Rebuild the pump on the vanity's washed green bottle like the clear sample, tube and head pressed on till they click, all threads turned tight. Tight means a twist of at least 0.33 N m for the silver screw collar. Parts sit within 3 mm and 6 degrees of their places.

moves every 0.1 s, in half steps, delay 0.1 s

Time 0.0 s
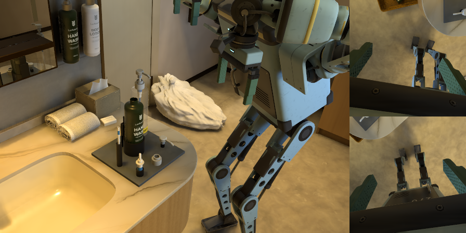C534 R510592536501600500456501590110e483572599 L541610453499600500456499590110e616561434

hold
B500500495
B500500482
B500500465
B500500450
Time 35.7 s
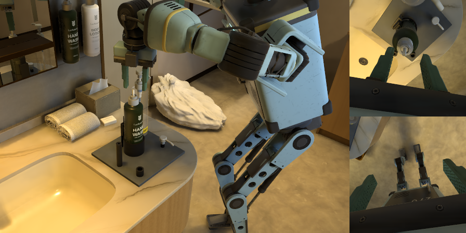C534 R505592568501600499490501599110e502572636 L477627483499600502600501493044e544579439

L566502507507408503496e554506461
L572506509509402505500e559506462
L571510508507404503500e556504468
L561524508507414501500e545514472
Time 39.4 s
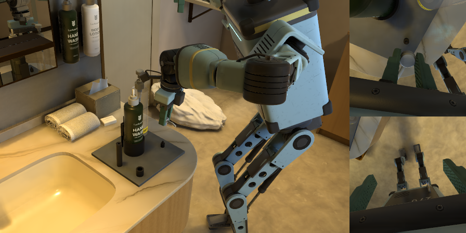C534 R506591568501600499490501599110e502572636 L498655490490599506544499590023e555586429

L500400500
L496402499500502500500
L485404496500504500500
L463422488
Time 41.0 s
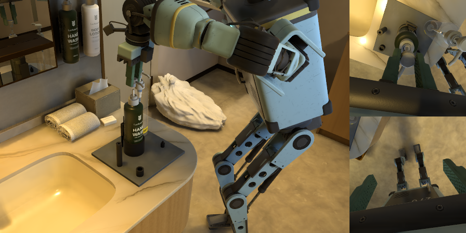C534 R505592568501600499490501599110e502572636 L474625483490599506549500587023e545576439

L500524500
L500528500
L501532498
L500540497
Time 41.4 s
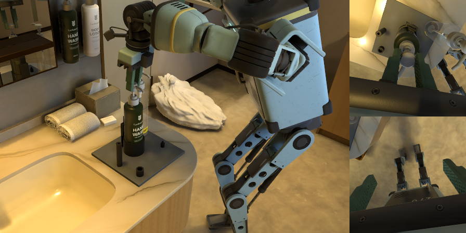C534 R506591568501600499490501599110e502572636 L474628483488599507549500587023e546577438

L500548497
L500544497
hold
L501540496
hold
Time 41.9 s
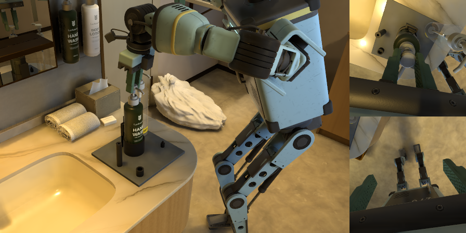C534 R506592569501600499490501599110e502572636 L473629483487599507549500587023e546578438

L500538497
L500526497
L501514496
L500502497e497504500
L501492498e497502500
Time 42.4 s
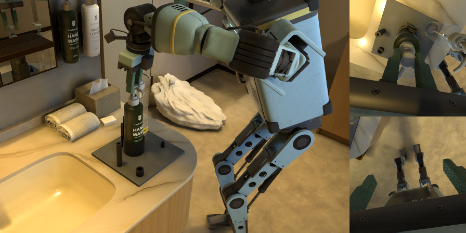C534 R506592568501600499490501599110e502572636 L474629483489599507549500587023e545578438

L501490498
hold
hold
L499500502
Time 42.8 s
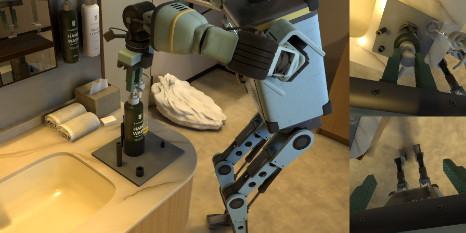C534 R506591568501600499490501599110e502572636 L474628483490599506549499587023e545578438

hold
hold
L500504500
L500510500500500500521
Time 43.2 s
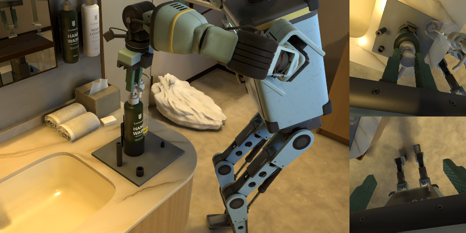C534 R505591568501600499490501599110e502572636 L473628483490599506549499587023e545578438

hold
hold
hold
L500496500500500500503
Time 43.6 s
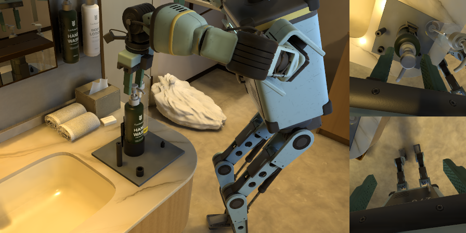C534 R505591568501600499490501599110e502572636 L473629483490599506549499587044e545578438

L500476500
L503454500500500500504
L514440501
L530440501500500500503
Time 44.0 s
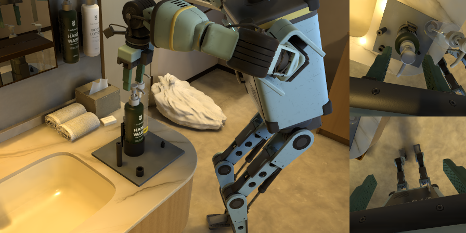C534 R505591568501600499490501599110e502572636 L474622483490599506549500587051e546574439

L556452501
L577466500500500500504
L587472501e554506469
L586474502e549510470
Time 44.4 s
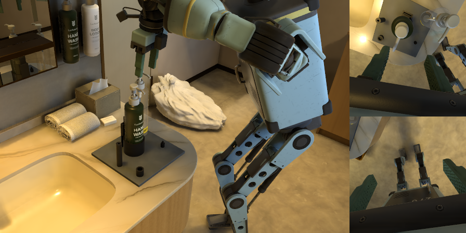C534 R505592568501600499490501599110e502572636 L485613483489599506549500587058e554572436

L568478501
L548484500
L527494501
hold
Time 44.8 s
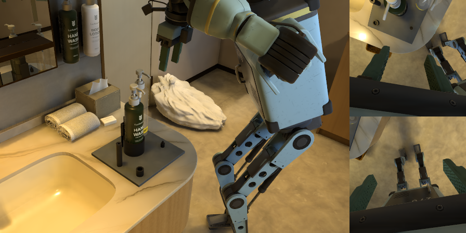C534 R506592568501600499490501599110e502572636 L501608483489599506549500587058e563574430

hold
hold
hold
hold
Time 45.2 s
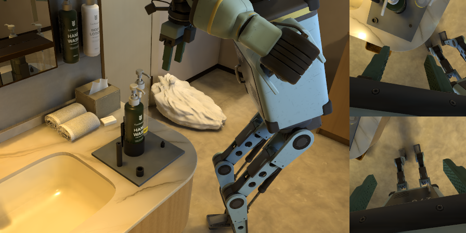C534 R505592568501600499490501599110e502572636 L501608483489599506549500587058e563574431

hold
hold
hold
hold
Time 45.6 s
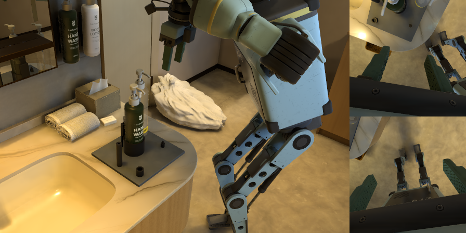C534 R505591568501600499490501599110e502572636 L501608483489599506549500587058e563574431

hold
hold
hold
hold
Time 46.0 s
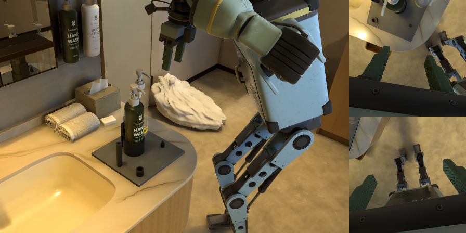C534 R505591568501600499490501599110e502572636 L501608483489599506549500587058e563574431

done
